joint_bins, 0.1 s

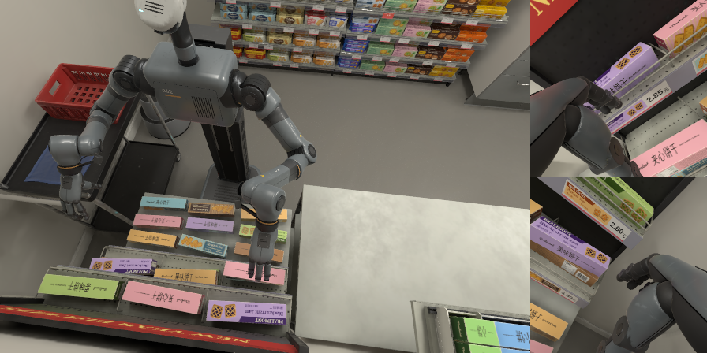R joints 1 45 0 136 34 -90 31, 492 -303 382, 1 0 -100, 100 -1 1, 96, tips 17 -13 122, 29 106 123, 6 107 125, -18 107 121. L joints 17 46 -2 121 34 -86 30, 585 327 432, 12 -1 -99, -99 -6 -12, 96, tips 17 10 123, 28 -100 125, 6 -104 125, -18 -104 121. Torso joints 775. Base. Camera 709 366 1254, -44 -7 -89, -18 98 1

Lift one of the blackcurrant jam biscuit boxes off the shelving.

128 128 128 128 128 128 128 255 128 128 128 128 128 128 128 128 128 128 128 128 141 127 124 111 125 136 127 255 128 128 128 128 128 128 128 128 128 128 128 128 128 128 128 128
